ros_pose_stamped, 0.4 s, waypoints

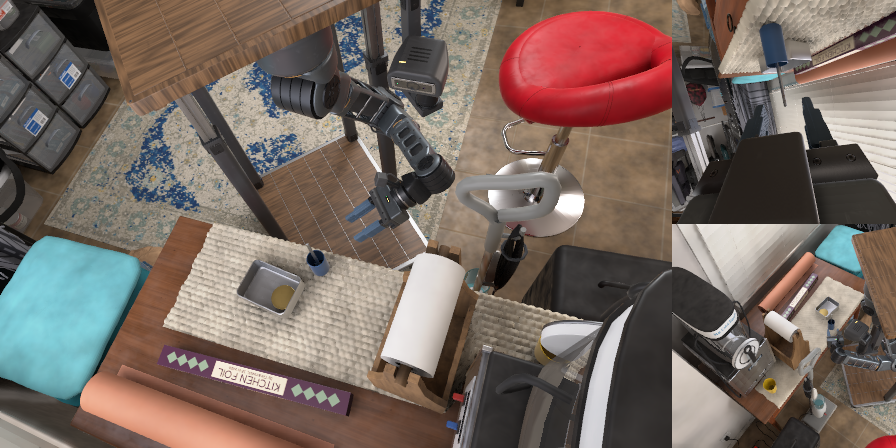R 506 -25 167, -8 -90 -42, 100 -10 2, 48. Camera 980 -122 1129, -47 5 -88, 42 89 -17
pose: {position: {x: 0.5061, y: -0.0250, z: 0.1668}, orientation: {x: 0.628, y: 0.562, z: -0.392, w: 0.370}}
gripper: {position: 0.0477}

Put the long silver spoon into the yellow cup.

pose: {position: {x: 0.5008, y: -0.0721, z: 0.1701}, orientation: {x: 0.650, y: 0.521, z: -0.431, w: 0.347}}
gripper: {position: 0.0417}
